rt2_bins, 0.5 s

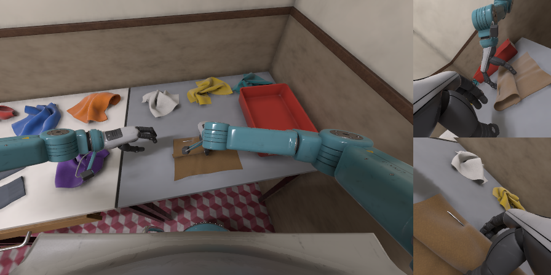R 466 6 18, -1 0 -100, 99 16 -1, 79, tips 15 1 125, 21 94 126, 4 95 125. L 422 206 78, 25 -35 -91, -43 80 -42, 40, tips 15 -19 124, 21 -74 125, 4 -74 125. Base. Head 0 57. Camera 143 0 556, 54 0 -84, 0 -100 0

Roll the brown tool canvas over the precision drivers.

0 131 128 128 128 128 128 70 128 131 128 128 123 128 128 122 128 128 128 128 128 128 128 148 128 128 128 128 128 128 128 128 128 128 128 128 128 128
